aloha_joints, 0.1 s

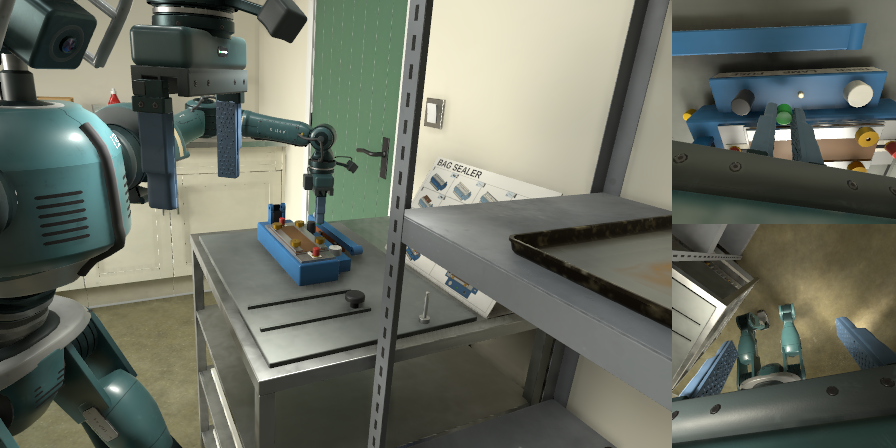R joints 152 36 -120 97 -42 96 -129, 379 -173 383, 0 0 -100, 0 -100 0, 110. L joints 54 101 -60 95 -84 84 18, 316 581 114, 0 0 -100, 38 -93 0, 17. Torso joints 361. Base. Camera 577 -549 481, -18 93 -31, 98 21 5
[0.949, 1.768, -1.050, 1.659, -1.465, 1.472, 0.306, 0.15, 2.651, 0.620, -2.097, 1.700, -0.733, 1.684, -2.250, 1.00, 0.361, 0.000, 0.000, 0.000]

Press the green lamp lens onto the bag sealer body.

[0.927, 1.718, -1.062, 1.676, -1.492, 1.430, 0.373, 0.00, 2.651, 0.621, -2.096, 1.700, -0.733, 1.684, -2.250, 1.00, 0.361, 0.000, 0.000, 0.000]
